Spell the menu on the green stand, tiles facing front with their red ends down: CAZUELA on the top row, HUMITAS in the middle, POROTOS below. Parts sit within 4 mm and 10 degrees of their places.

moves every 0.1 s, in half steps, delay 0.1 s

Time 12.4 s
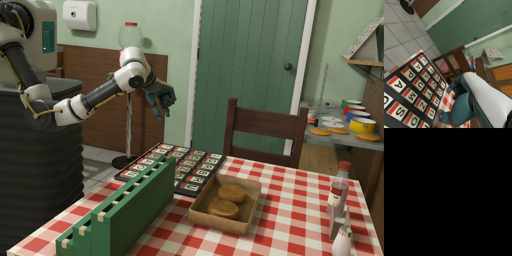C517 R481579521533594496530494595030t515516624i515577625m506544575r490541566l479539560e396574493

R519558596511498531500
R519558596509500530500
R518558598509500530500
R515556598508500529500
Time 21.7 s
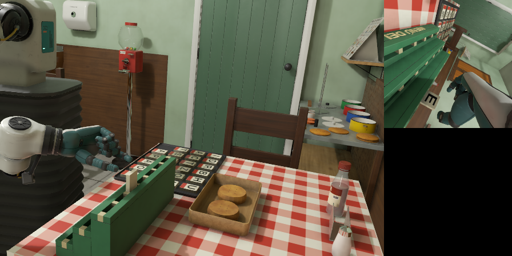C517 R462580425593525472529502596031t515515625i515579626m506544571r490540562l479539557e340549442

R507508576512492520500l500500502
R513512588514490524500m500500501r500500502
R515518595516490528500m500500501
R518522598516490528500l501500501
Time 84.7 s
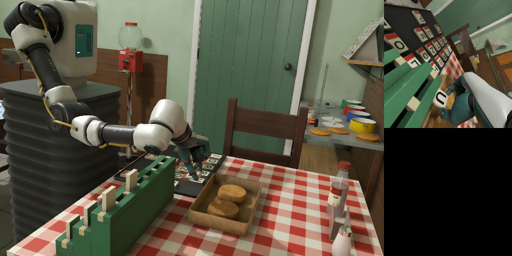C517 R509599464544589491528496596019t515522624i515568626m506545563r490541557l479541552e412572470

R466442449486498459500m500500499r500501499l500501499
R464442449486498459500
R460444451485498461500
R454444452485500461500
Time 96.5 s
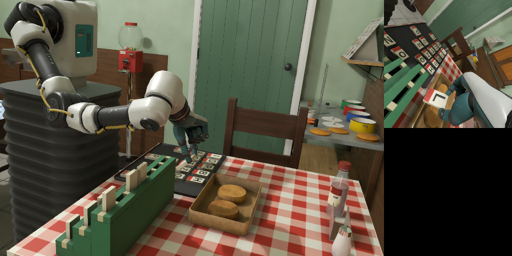C517 R502581451535594494530495595020t516521624i515567625m507545564r490542556l478542552e416562459

R431436429489498466500t501516497i502485496r500501499
R427440431487498467500t502517496i503483495
R420446430486500469500t502518496i503482495
R414452431486500469500
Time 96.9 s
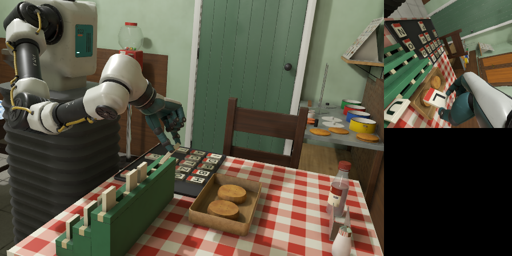C517 R489569436555583486528497596019t517522624i515567625m507545563r490543556l478542551e397562448

R408466433485498471500t501517496
R405482434485498471500
R408498436485498473500
R415514439486500476500
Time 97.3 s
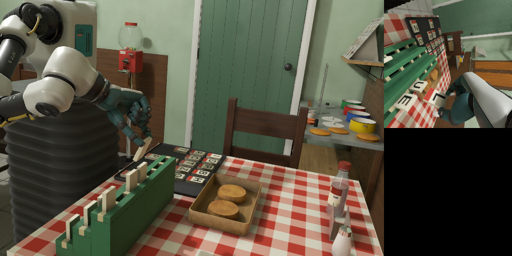C517 R472565423570569480527501596019t517522624i515567625m507545563r490543556l478542551e369555438

R432526444486500479500
R453536453486502482500
R475538463488502486500
R495536474492504491500t500512498i502488497
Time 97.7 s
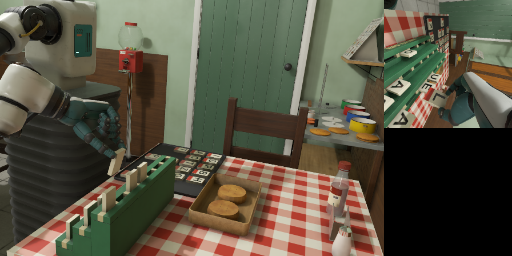C517 R462571413578558474528505596019t517522624i515567625m507545563r490543556l478542551e353547437

R513534480495502494500t500508499i501492498
R528532486
R529524492500500500500
R518512499r500500501l501500501
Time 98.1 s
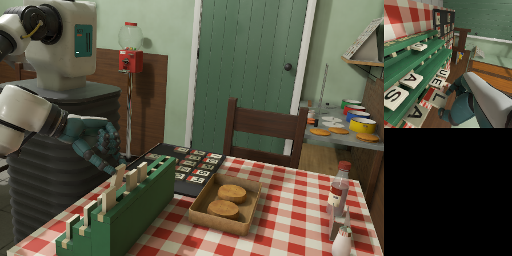C517 R466577409579555473529506596020t516521625i515567625m507545563r490543556l478542551e359554440

hold
hold
hold
hold
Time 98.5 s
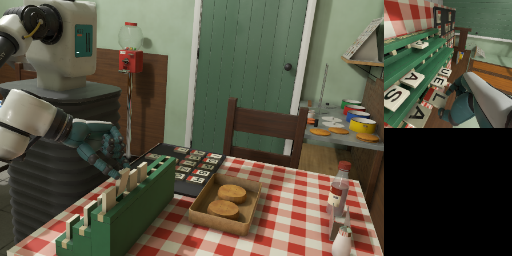C517 R466578409579555473529506596020t516521625i515567625m507545563r490543557l479542552e360555440

hold
R500494503
hold
hold
hold
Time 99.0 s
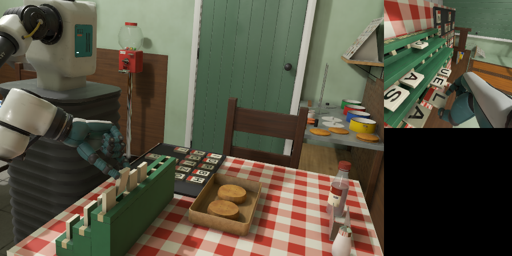C517 R466577409579555473529506596020t516521625i515567625m507545563r490543557l479542552e360555440

R502506501
R506514502498500499500
R512516504
R515508507
R506504505503502490500
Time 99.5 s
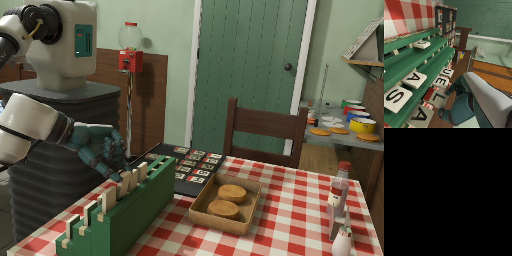C517 R468580409579555472529507596020t516521625i515567625m507545563r490543557l479542552e362558441

R492504504504502478500
R474506505501502470500t501510498m500500501
R465504509493502469500t501512498i501490498r500500499
R470504509493502477500t502514497i502488497m500501500l500500499
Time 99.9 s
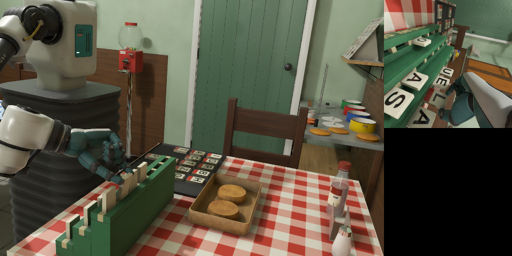C517 R466581410586543472530501595020t516521625i515567625m507545563r490543557l479542552e354558444

R481504505495500486500t502515496i502486496m500500499
R496510502t501509498i501491498
R504516501t501508499i501492498
Rt500508499m500500501
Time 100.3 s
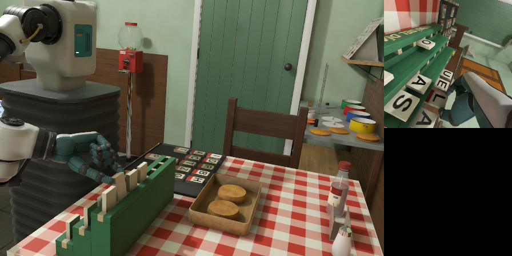C517 R463583410589535471531501595020t516521624i515567625m507545563r490543556l478542551e352559445

R502502501l500500501
hold
hold
hold
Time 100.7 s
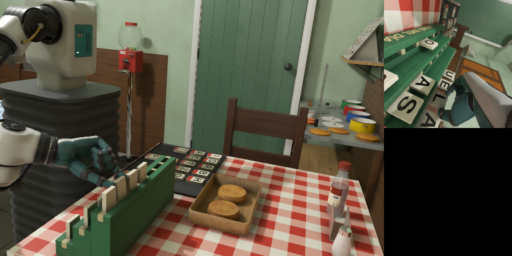C517 R463584410589535471531501595020t516521624i515567625m507545564r490543556l478542551e352560446

Rt500505499i500496499
R498494503t501500500i500499500
R494490505t500498500i500502500
R487484507t500496500i500504500
R477478510t499492500i500511500m500499503r500499502l500500501
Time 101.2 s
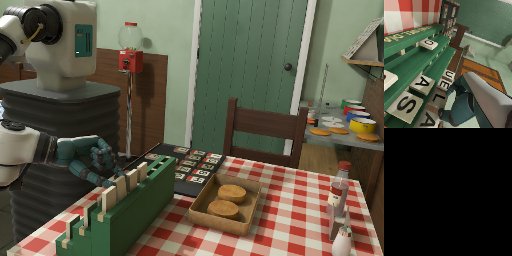C517 R463583410589535471531501595023t516519625i515569626m507545564r490543556l478542552e350558445

R472472514t499494500m500499505r500499504l501498505
R478470521500498503500t499498500i500506500m500500506l500499504
R495474529502498507500m500500506r500499506l501497504
R517478541507498511500t500502500m500500505l501499504
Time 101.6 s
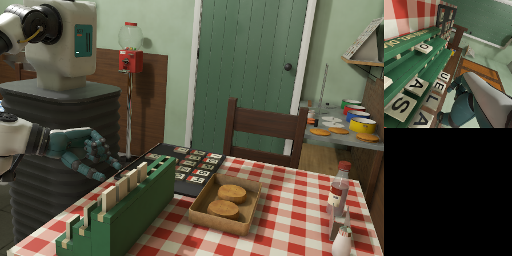C517 R458579413589537471530501595033t515513625i515578626m507544569r490542560l478540555e343549442

R535482550509496515500m500499504r500499505l501499503
R552482560511494519500t500501500r500499503
R564482570513496523500r500500502l500500501
R577484577515496529500r500500501
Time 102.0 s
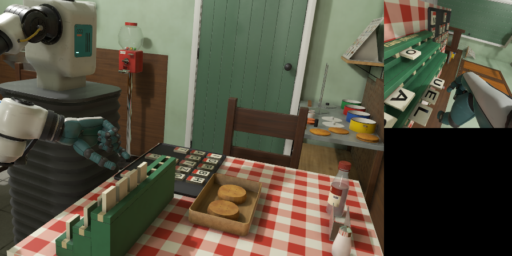C517 R465576423585547476528499596031t515515625i515578626m507543574r490540565l479539559e352556443

R586488582515496532500
R589500584515496537500
R588514586515498539500
R581528585515498542500
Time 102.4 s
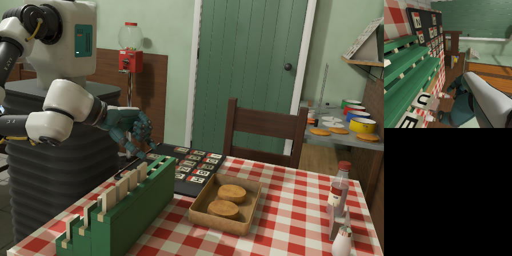C517 R481576439573566484526495596031t515515625i515578626m507543574r490540566l479539559e378569450

R573536585515500542500
R567542587515500542500
R560542589514498541500
R554544593512498543500
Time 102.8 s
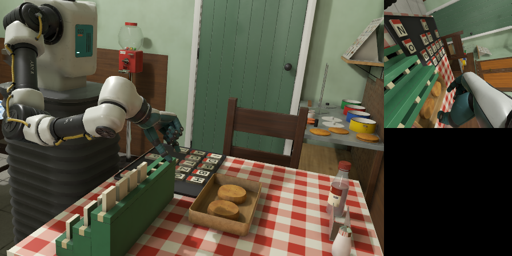C517 R495585456552585492528493596031t515515625i515578626m507543574r490540566l479539559e402572462

R550544595511498541500
R544544597511498541500
R537544599512500540500
R527542602512500540500
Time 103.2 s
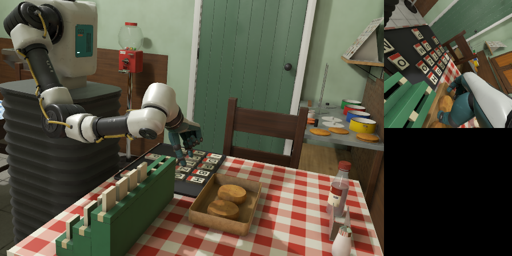C517 R503595474526597499528493596031t515515625i515578626m507543574r490540566l479539559e419571475

R521542607511500541500
R513540611510500543500
R507540612509502540500
R501542610508502539500
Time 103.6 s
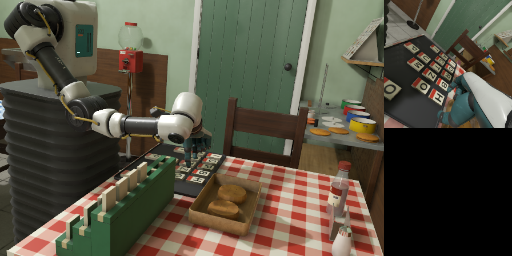C517 R506604495498600506530495595031t515515625i515578626m507543574r490540566l479539559e430567487

R498542600507502536500
R496540583506502528500
R495538562504502521500
R496538538
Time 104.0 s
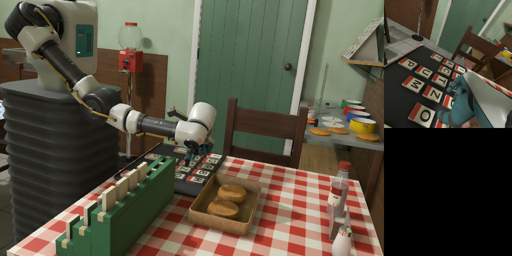C517 R505612513476596511532497595031t515515625i515578626m507543574r490540566l479539559e435563494

R498536516
R499524504500500500500
hold
hold
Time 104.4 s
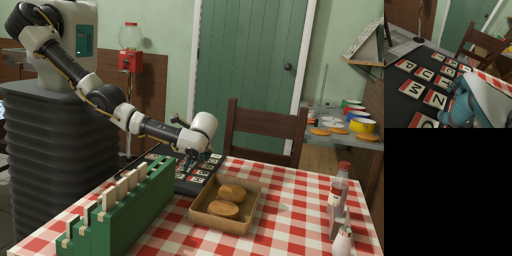C517 R504619516472595512532498595031t515515625i515578626m507543574r490540566l479539559e437561494

hold
R499510504t500505500i500494500
R498522506
R498520506t500505500i500494500
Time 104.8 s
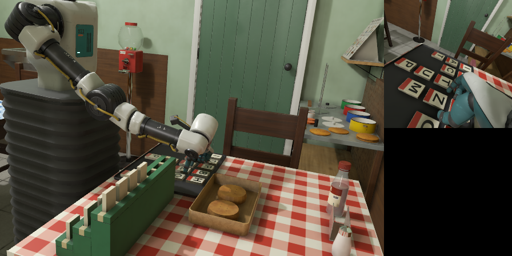C517 R504621516472595512532498595026t515518625i515574626m507543574r490540566l479539559e437561494

Rt500505500i500494500
Ri500494500
Rt499505500i500494500
Rt499501500i500498500
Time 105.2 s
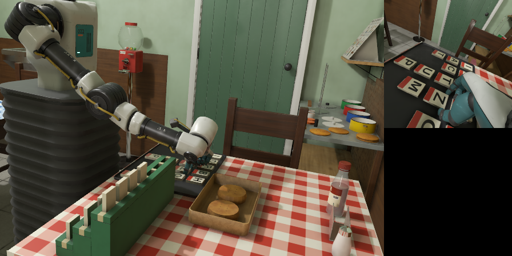C517 R504622516473596511533498595021t516520625i515569626m507543574r490540566l479539559e438560493

Rt499508498i501493498r500500499
Rt500515497i502487496m500500497r500500497l500500498
Rt500520495i502483495l501500497
Rm500500497r500500497
R498492503m500500497r500500497l501501497
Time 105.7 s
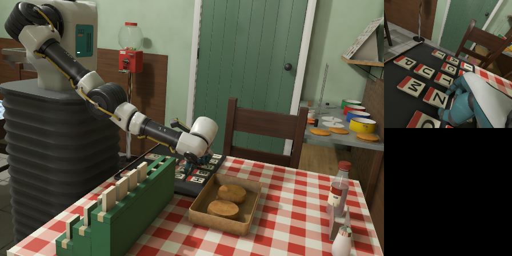C517 R504622516473596511533498595019t516521624i515567625m507543571r490540563l479539557e438560493

R499476502i503483495m500500497r500500497
R503460490499500494500t501515497i503485496m500500497r500500497l500500498
R506448472497500485500t501510498i502490498m500500497r500500497l500500498
R508444448494500475500t501508499i501492499m500500497l500500498
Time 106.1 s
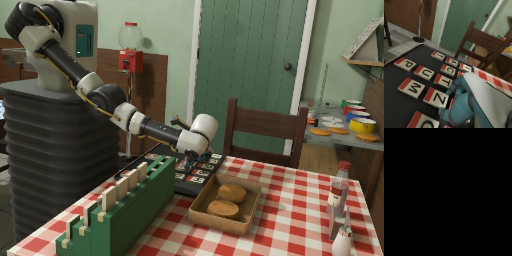C517 R505617515475596511532498595019t516522624i515567625m507543568r490540560l479540554e435563494

R508438431492500468500i500492498m500500497r500501498l500501498
R509438421490500464500
R507436419489498461500m500501498l500501499
R504440420488498460500t501511498i502490498r499501499l500501499
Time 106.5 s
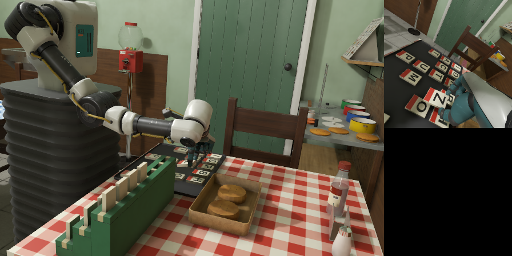C517 R508606501497600506532496595019t516521625i515568625m507543565r491541558l479540552e429568488

R501440420488500460500t500509498i501492498
R497442422487500462500t501511498i502490498m500501499r499501499l500501499
R495442425487500462500t500509498i501492498r500501499
R491442427487500462500
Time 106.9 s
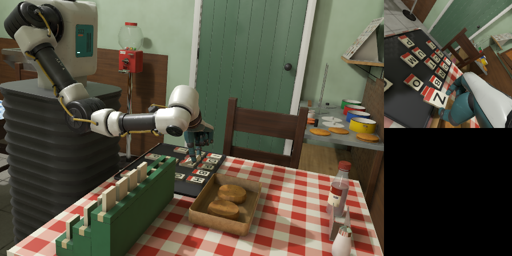C517 R509595485523597498530495595020t516522624i515568625m507545563r490542557l478542551e422571480

R485442428487502462500
R477444429485502461500m500500501
R464446429485500461500i501491498
R449450432485500461500t501511498i502489497
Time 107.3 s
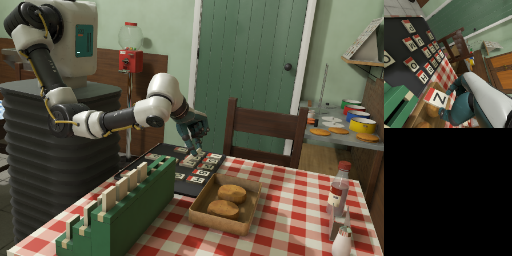C517 R507584470547587489530496595020t516522624i515568625m507545563r490542556l478542551e411573470

R433454436485500461500t501513498i502487497m500500499
R417464441485500463500t501515497i502486496
R402472444484500465500t501516497i502484496
R397480450482500468500t501518496i502483495
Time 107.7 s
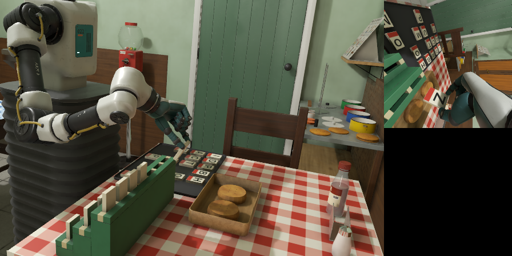C517 R494575457568571482529498596020t516522624i515568625m507545563r490542556l478542551e388574458

R402486457482500471500r500501499
R419492465483500477500i503483495
R436498471486500482500
R462502478490500487500
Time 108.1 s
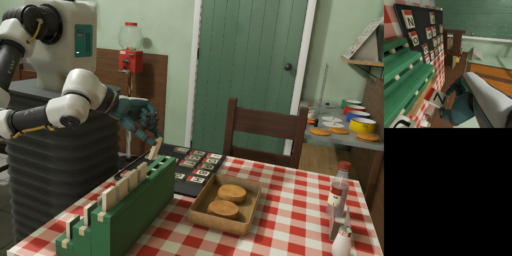C517 R477573448579555475529503596019t516522624i515567625m507545563r490543556l478542551e360565448

R485510481493500492500
R509518485496500495500t501515497i502485496
R525526487t501510498i501491498
R529522492t501508499i501492499
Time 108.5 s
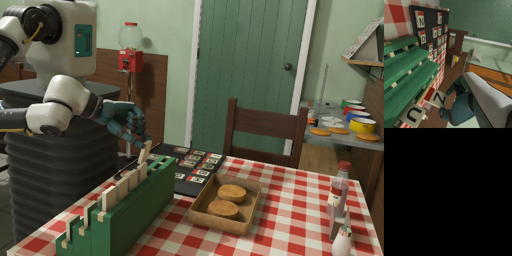C517 R475575444582550473529505596019t516522624i515568625m507545563r490543556l478542551e358565449

R517512498m500500501r500500501
hold
Ri501491498
hold
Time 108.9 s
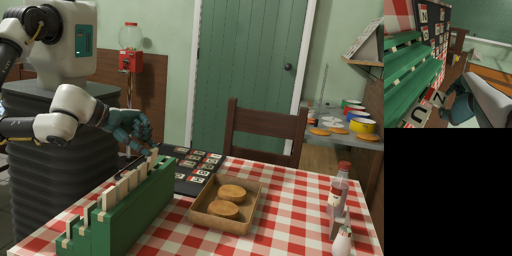C517 R478578443582550473529505596020t516522625i515568626m507545563r490543556l478542551e361568450

R500498503
R503506502499500502500
R505512504500500503500
R509512505500500503500
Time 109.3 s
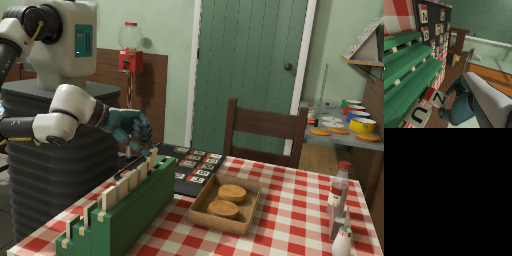C517 R478579443582550472529506596020t516521625i515568626m507545563r490543557l478542551e362569451

R515508507500500500500
R506504505503502490500
R493504502506502479500
R474506505502502471500t501510498
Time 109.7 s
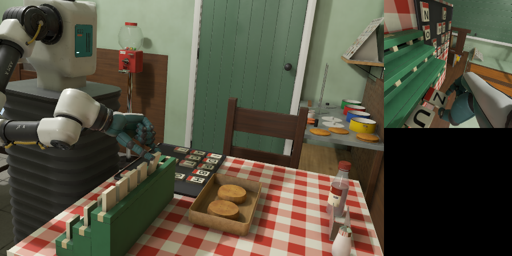C517 R480581444583548473529503596020t516521625i515568626m507545563r490543557l478542551e361571454

R467506507493500469500t502512497i502490497
R471504508491500475500t502514497i502488497
R482504507t502515497i502486496m500500499r500500499
R498510503t500512498i501487497
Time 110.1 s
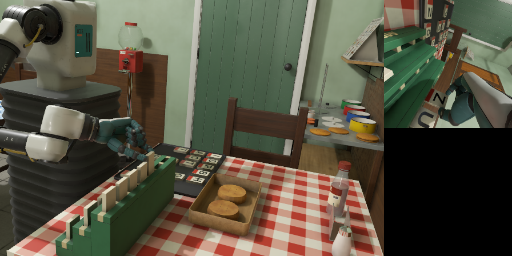C517 R474581444590532472530500596020t516522624i515568626m507545563r490543557l478542551e352571457

R504516501498500499500t500508499i500492498
R506512502i501492498
Rm500500501r499500500
R500498503
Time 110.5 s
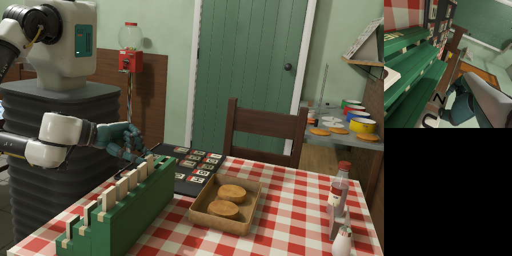C517 R475584444591531472530501596020t516521625i515568625m507545563r490543556l478542551e353573459

hold
hold
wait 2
R500498500
hold
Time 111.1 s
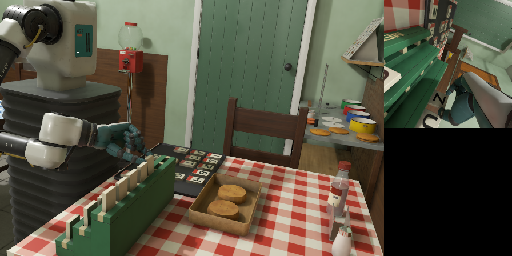C517 R475584444591531472530501596020t516521625i515568625m507545563r489543556l478542551e353573459

hold
hold
Rt500504499i500496499
R499494502t500499500i500499500
R494490505t500498500i500502500
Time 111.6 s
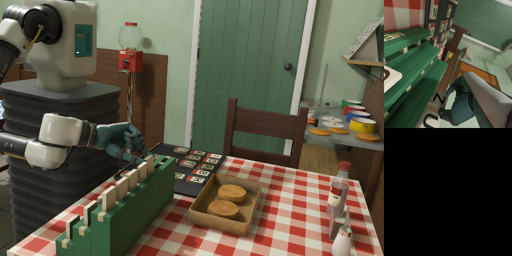C517 R475584444591531472530501596021t516521625i515568625m507545563r489543556l478542551e353572459

R487486507t500496500i500504500
R476476512t500492500i501510500m500499503r500499502l500499501
R471470515502500501500t499495500i500509500m500499505r500500504l501497503
R477472523504498505500t499498500i500506500m500500506r500499504l500499504
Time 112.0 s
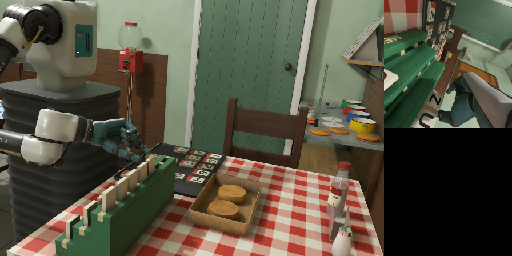C517 R471581446591531472530501596031t516514625i515577626m507544566r490542558l478541552e347568455

R492480529505498509500m499500506r500498507l501499503
R508488539509494517500m499500505l500501504
R522494547513492525500m500499504l501499504
R533500556518492532500r500500502l501499504
